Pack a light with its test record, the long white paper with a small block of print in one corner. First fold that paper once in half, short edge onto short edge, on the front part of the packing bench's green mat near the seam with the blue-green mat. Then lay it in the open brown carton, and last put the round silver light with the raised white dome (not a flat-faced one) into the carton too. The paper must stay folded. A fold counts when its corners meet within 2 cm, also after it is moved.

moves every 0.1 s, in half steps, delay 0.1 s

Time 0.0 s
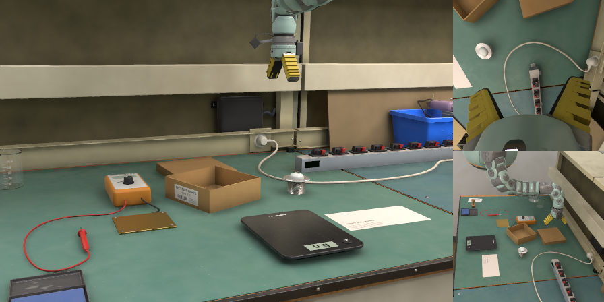C512 R539523609500600501464500593087e537469568

hold
R495504491500498500500
R487508475500494500495
R473516450500488500500
R465524426500482500492
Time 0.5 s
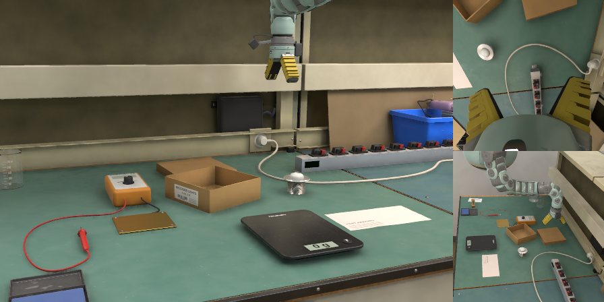C512 R537524606500600501461499592086e535470566

R457530409500478500500e441528413
R457534403499478498496e450536403
R458534402499476498500e461532404
R458534400499474498494
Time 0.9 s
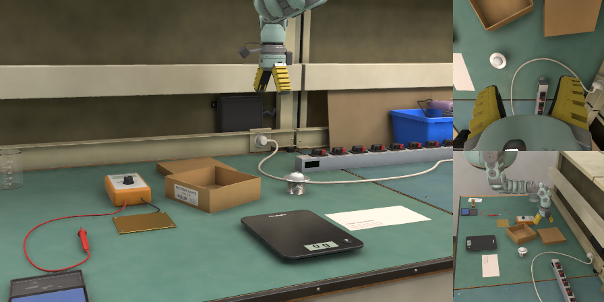C512 R528530587500600501448499585076e524475548

R463538398497472499500e481520400
R469540396497472499493e496524400
R476540398500470500500e510526397
R482542398500468500493e519524400
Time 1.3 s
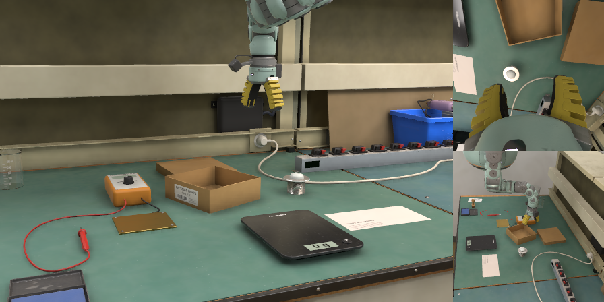C512 R522537568500600500434500575068e520480527

R491546399500468500500e527520405
R500548400500466500491e540522409
R513550402500462500500e548520415
R524550406500462500490e551516422
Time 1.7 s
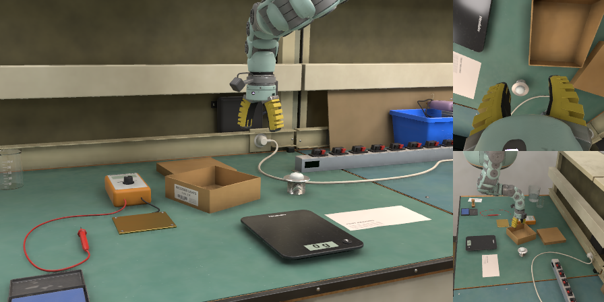C512 R519546547500600500418500557058e525484507

R535548415500462500500
R551550422498462501491
R565548434498462501500
R575548443500462500492
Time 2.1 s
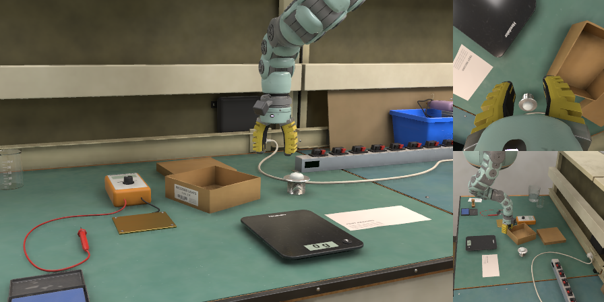C512 R529558527500600500404500528044e537488492

R580544456500464500500
R578536468500470500500e564524473
R571530479501474502494e550518480
R565528481501478502500e548514485
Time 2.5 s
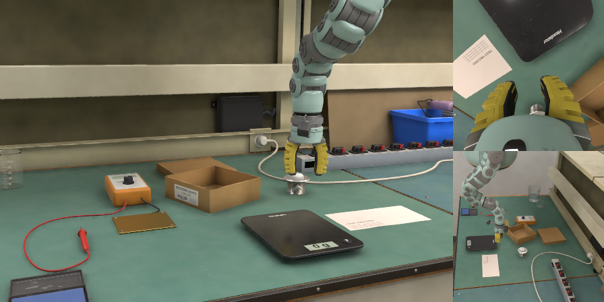C512 R545567519500600500400500504038e552493484

R565526487500480500500e553512494
R565524491500482500494e555508499
R569524492500482500500e559504504
R576524494500480500500e573500514
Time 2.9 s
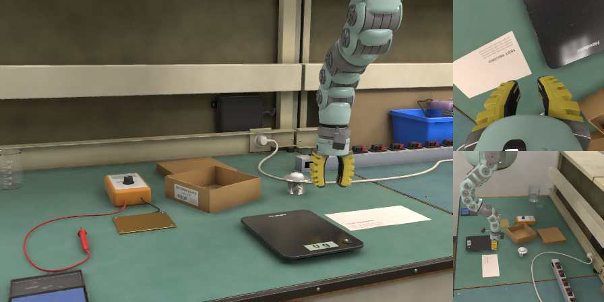C512 R557572516500600500400500490031e563496483

R585524499500478500495
R594524500500478500500
R592524503502480499496
R573518501499484498500
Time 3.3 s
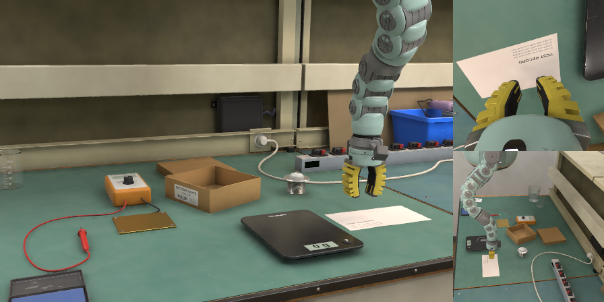C512 R577578515499600500404499473026e580495487

R547512500499488498500
R522506501
hold
hold
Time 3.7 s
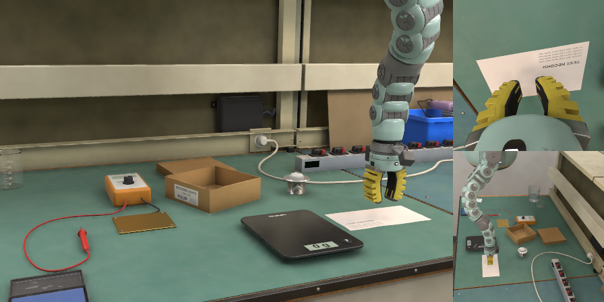C512 R586581516500600500406500466025e589494492

hold
hold
R500502500
R496512501
R492524503
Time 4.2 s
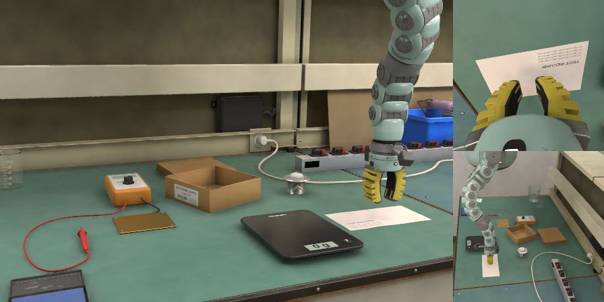C512 R586581516500600500406500466025e588495492

R489532504500498500500
R490532502
R492526501
R496522499
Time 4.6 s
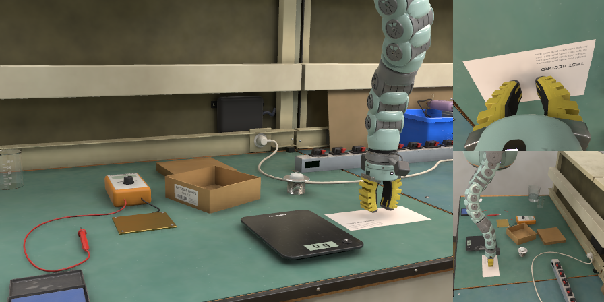C512 R584586516500600500406500466025e585499494

R498516501
R500512500
R501508497
R501508497500500500492
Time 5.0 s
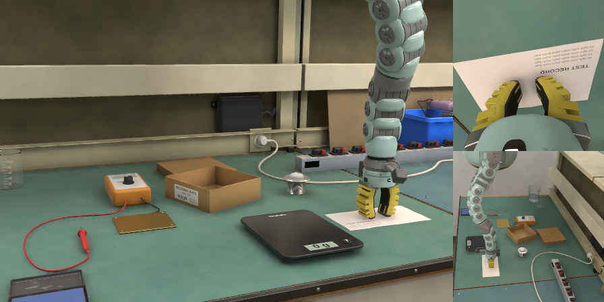C512 R583590517500600500406500465026e583501496

hold
hold
hold
R499508498500500500492
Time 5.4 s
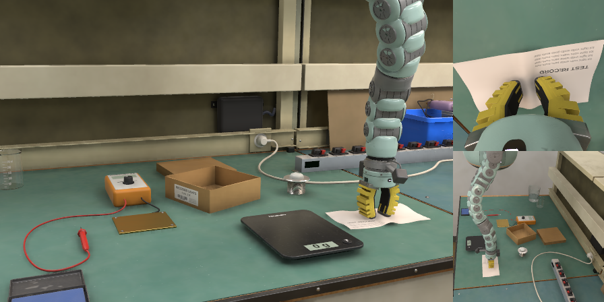C512 R583590517500600500406500465022e584501496

hold
hold
R499508498
R499508498499500498493
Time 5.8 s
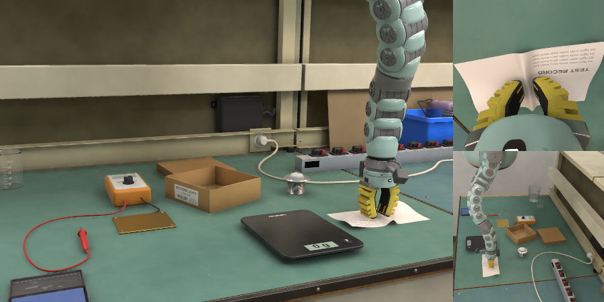C512 R583590517500600500406500465017e584501496

hold
hold
R499508498
R499508498500502500494
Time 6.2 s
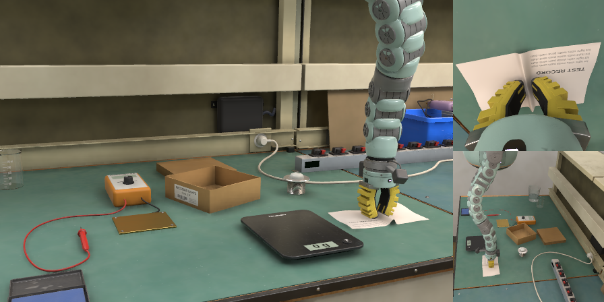C512 R583590517500600500406500465012e583502496

R499508498500502500494
R499506498
hold
hold
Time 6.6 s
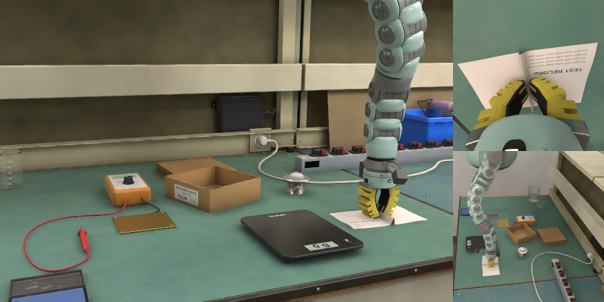C512 R583590517500600500406500465005e583502496

hold
hold
R499490498501500496500
R501476497503500490500
R508464499507500483500
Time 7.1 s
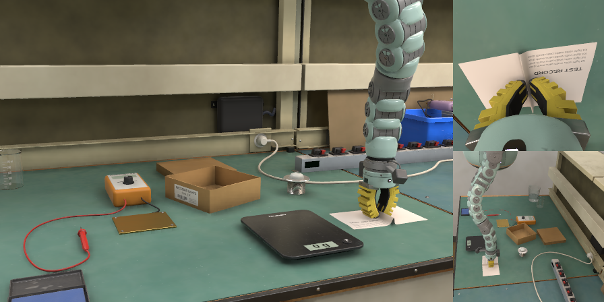C512 R583590517501600501406501465005e583501495

R512458504508500476500
R516460509511500471500
R522466507512500468500
R524470508514500467500
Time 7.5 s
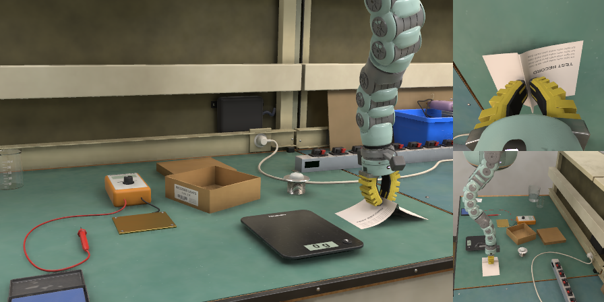C512 R586581517517598506408518466006e577498487

R523470511514500467500
R521470512513500466500
R522470509511500466500e447504487
R522470507512498468500
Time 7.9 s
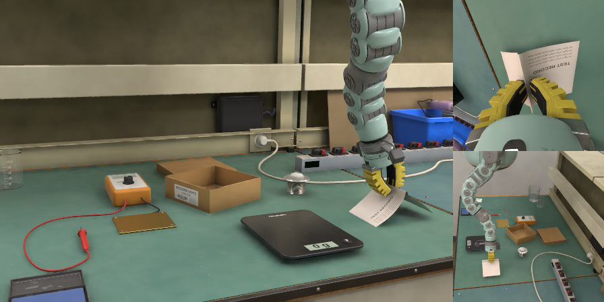C512 R590576519537592514414539468006e566498482

R524470508512498468500
R519472506511500471500
R517476507509500473500
R510486503
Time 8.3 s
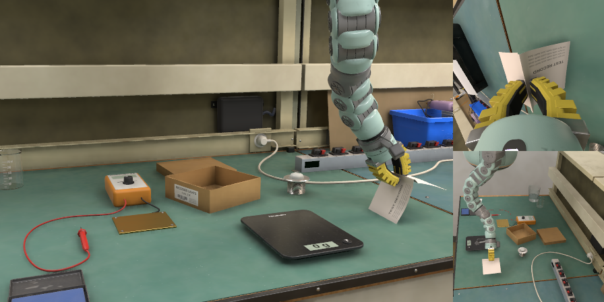C512 R595569521558578522427562473006e556499481

R503496503
R503498501501498497500
hold
R500500500
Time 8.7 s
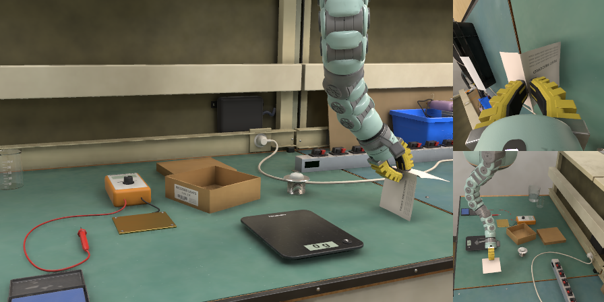C512 R597567521564573524431568474006e552499481

hold
hold
hold
hold
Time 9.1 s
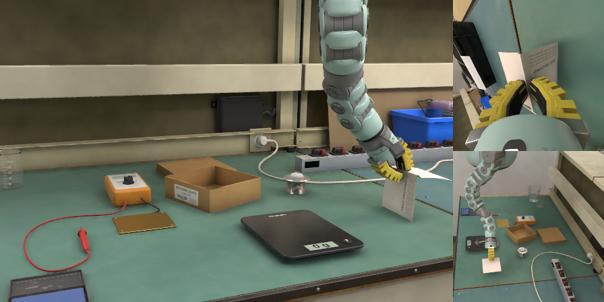C512 R597567521564573524432568474006e552499481

hold
hold
R495514498
R487526494
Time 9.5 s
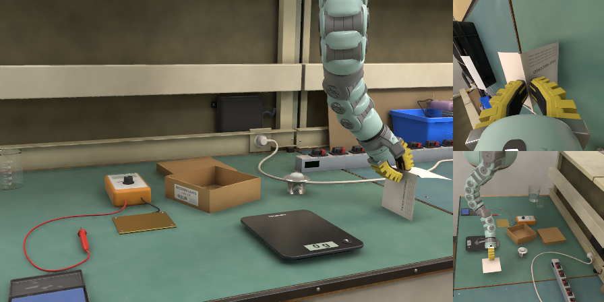C512 R597567521564573524432568474006e552499481

R471524489
R456514484
R449508482
R449508482
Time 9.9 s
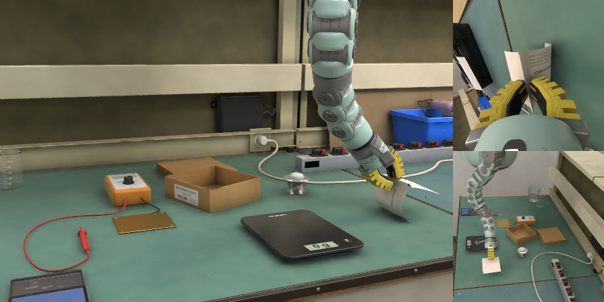C512 R590571519564573524432568474006e547501482

R450512480
R450518480498500501500
R453524481499500503500
R455528487498500507500
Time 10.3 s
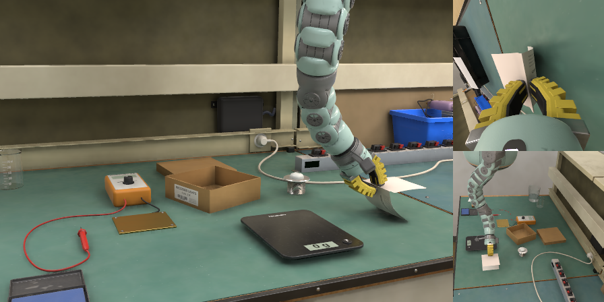C512 R579574515564573524432568474006e541500481

R459534485494500513500
R463536486492502520500
R469536484489502527500
R474532486486500533500
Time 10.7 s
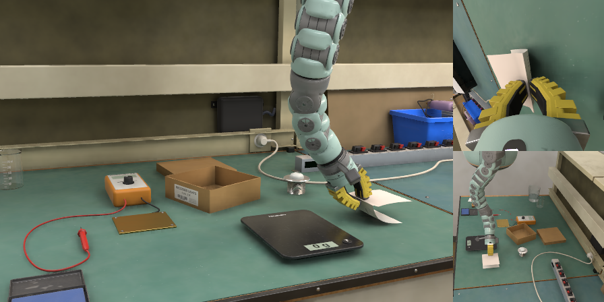C512 R571581512556580521425559472006e540502483

R482524492488500532500
R487518494489500529500
R493514498491500529500
R496514499490500531500
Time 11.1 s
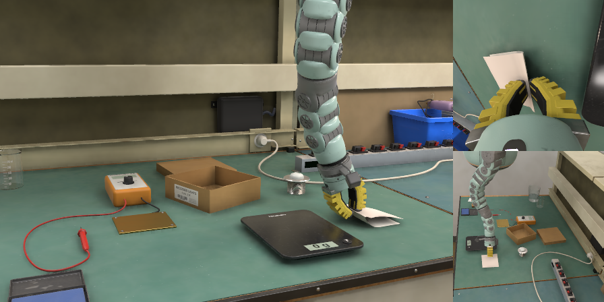C512 R568586510537592513414539468006e541502484

R495514498489500534500
R497514497487500534500
R495512498487502534500
R496510499488502532500
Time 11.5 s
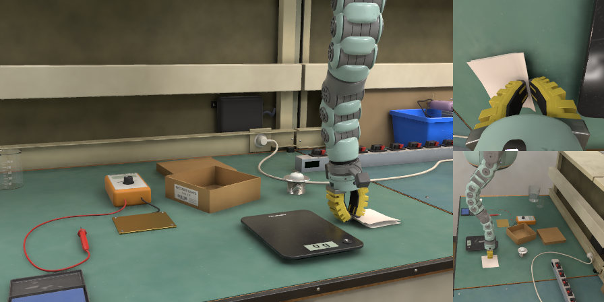C512 R567589510514599506408515465005e557502484

R496508501490502525500
hold
hold
hold
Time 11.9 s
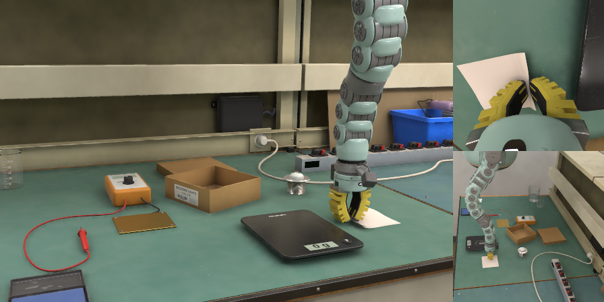C512 R566590510500600500406500465005e569503488

R498502501500500500490
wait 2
R498496501500500500510
R498492501
R500492500
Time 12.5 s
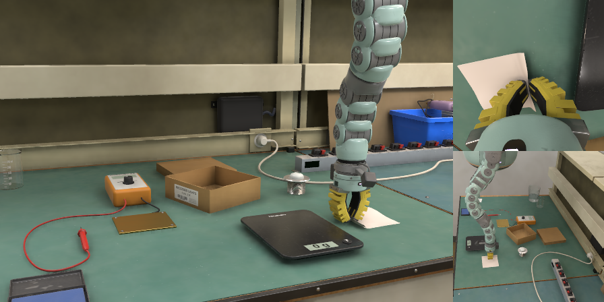C512 R566590510500600500406500465003e569503487

R500494500500500500525
hold
R501496497500502500515
R501488497
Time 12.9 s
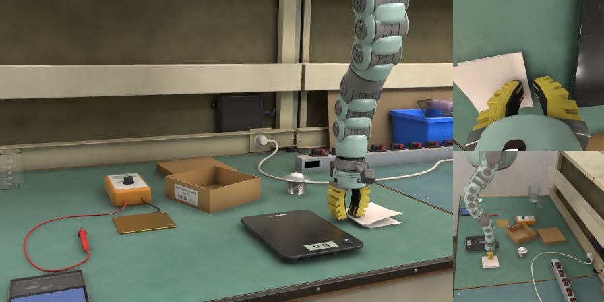C512 R566589510500600500406500465017e569502487

R501478497500500500500
R499470498
R498470501
R499482503
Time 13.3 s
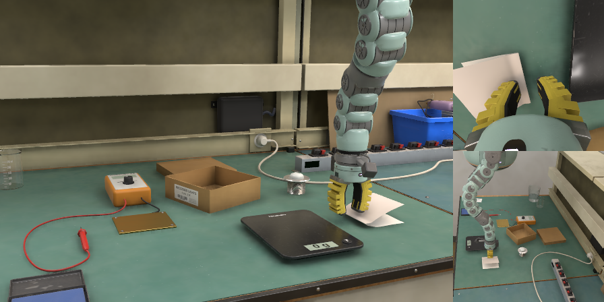C512 R566584510500600500406500465029e570499484

hold
R499500498
R499500498
hold
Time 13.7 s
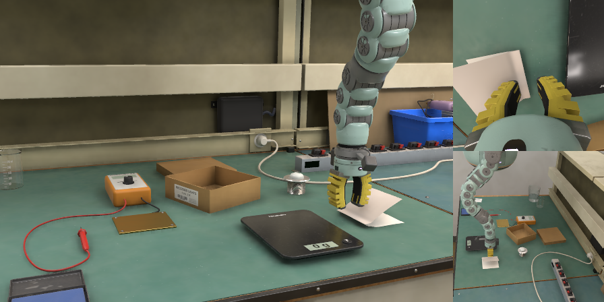C512 R566582510500600500406500465029e570498483

hold
hold
hold
hold
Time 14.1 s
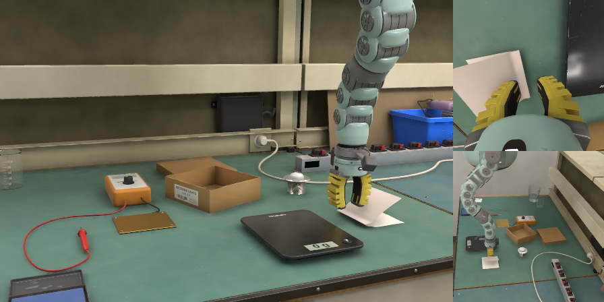C512 R566582510500600500406500465029e570498483

R517506505500498500491
R531512510500496500487
R534524511500496500500
R523532511
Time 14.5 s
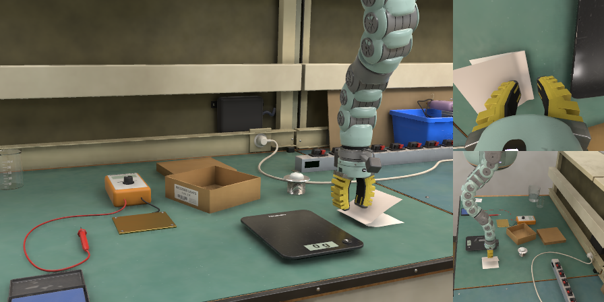C512 R569583510500600500407500464028e573499485

R513534508500498500500
R505528502
R499516498
hold
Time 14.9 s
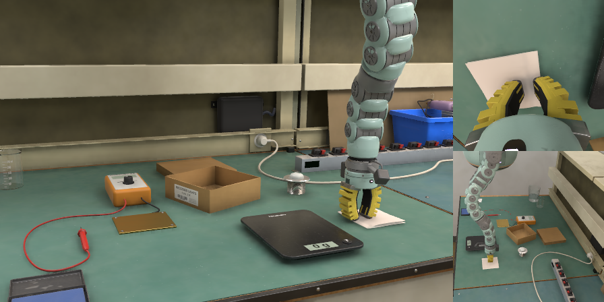C512 R572590512500600500407500462018e575502490

R498492501
R497478499500500500505
R490466495e506480476
R480464492500500500510
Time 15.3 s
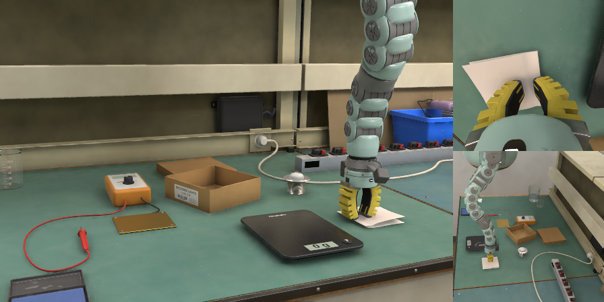C512 R572588512500600500407500462018e575501489

R476472487
R476484492
R485494495
hold
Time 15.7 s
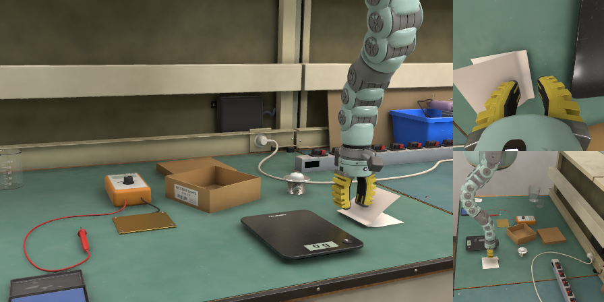C512 R568582510500600500407500462030e573498484

hold
hold
hold
hold
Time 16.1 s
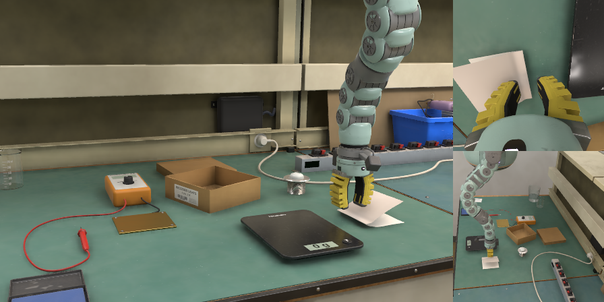C512 R567582510500600500407500462030e573498483

hold
hold
hold
hold
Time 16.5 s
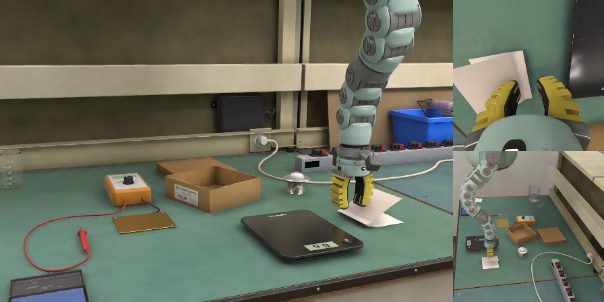C512 R567582510500600500407500462030e573498483

hold
R501500497500500500494
R512502491
R524506485500498500487
R534510477
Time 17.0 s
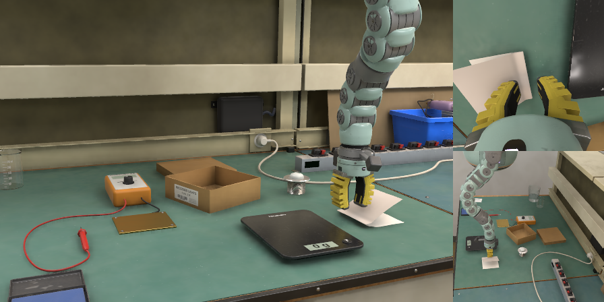C512 R568582509500600500407500463028e574498483

R538514476502498499494
R530524483
R516532490500500500500
R502530499
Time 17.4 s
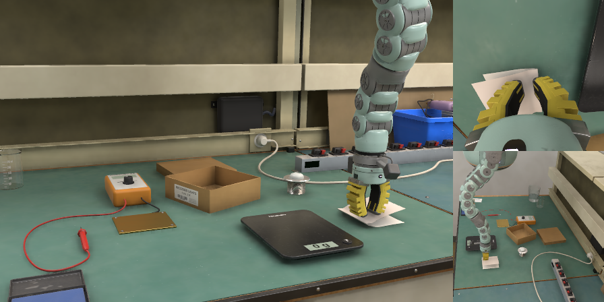C512 R575586504500600500408500461018e579498483

R501522497
R501512502
R500502500
R500488500500500500491
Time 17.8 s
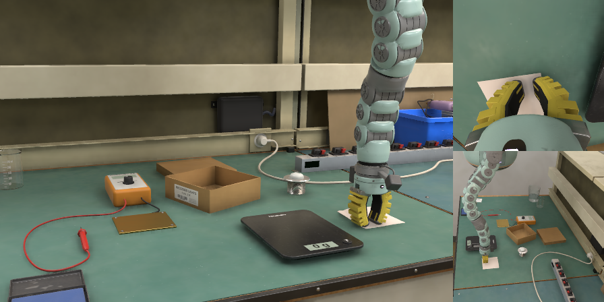C512 R575590504500600500408500461018e578501485

R497472503
R490468520
R481476547500500500510
R475488560500500500506
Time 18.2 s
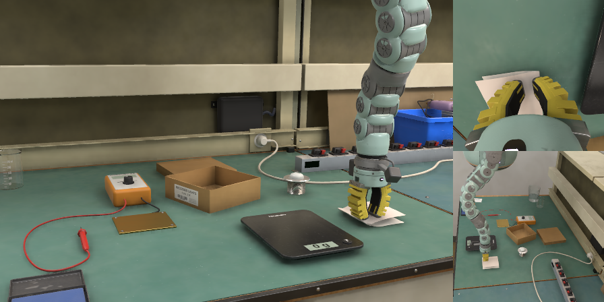C512 R575586506500600500408500461013e579498484

R474498563
R479514548
R486528533
R495532510
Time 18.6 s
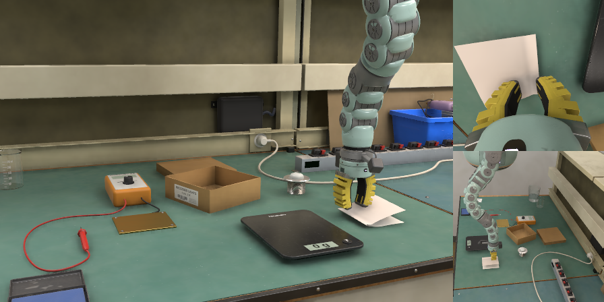C512 R570584517500600501408500461027e575501491

R498526507
R499514498
R499502498
R499488498500500500490
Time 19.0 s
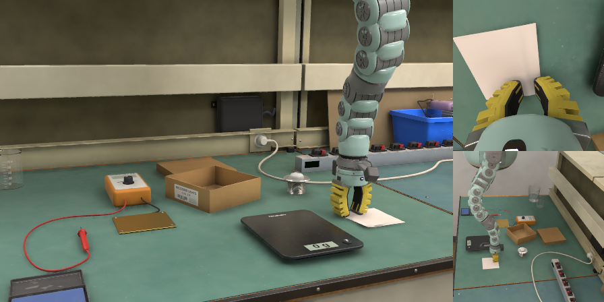C512 R569590519500600500408500461021e573504495

R498472494498500501504
R494464477
R491468458500500500507e506474453
R491478452
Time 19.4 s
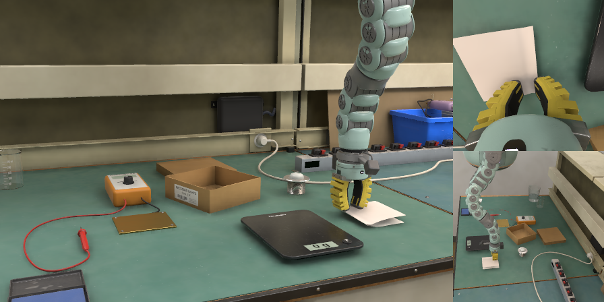C512 R568585518500600500408500461023e574501491

R494488460
R494494479
hold
hold
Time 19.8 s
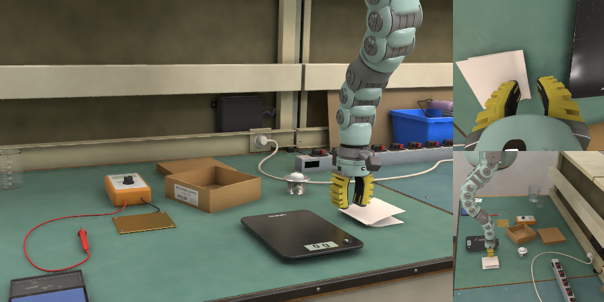C512 R567582510500600500408500461030e573498483

hold
hold
hold
hold
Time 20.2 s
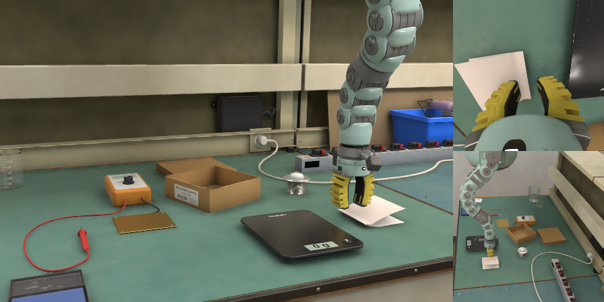C512 R567582510500600500408500461030e574498483

hold
hold
hold
hold
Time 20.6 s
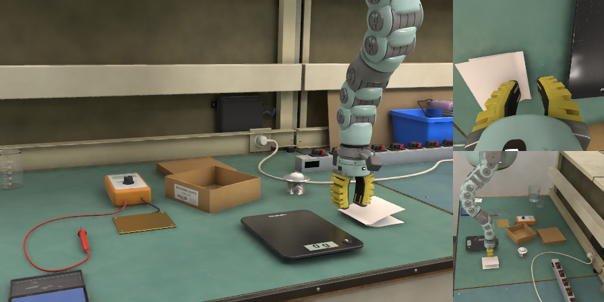C512 R567582510500600500408500461030e574498483

R502504512500500500494
R506506528500502500487
R510510545
R511514549500502500500
R508524540
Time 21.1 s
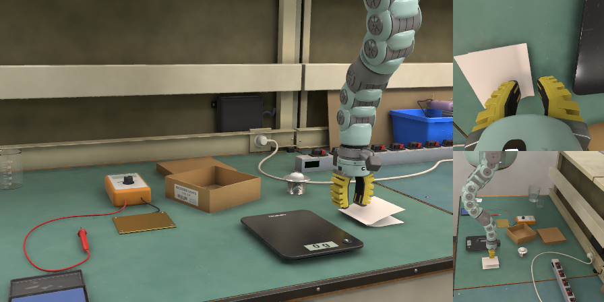C512 R568583513500600500407500462030e575499488

R504532516
R501530502
R501522502
R500512500
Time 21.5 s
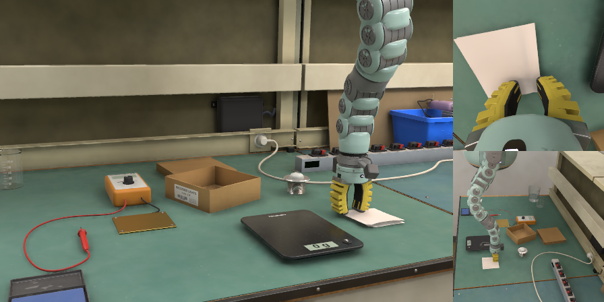C512 R569588519500600500407500463028e574503495

R500504500
R500488500
R501474496
R508470476
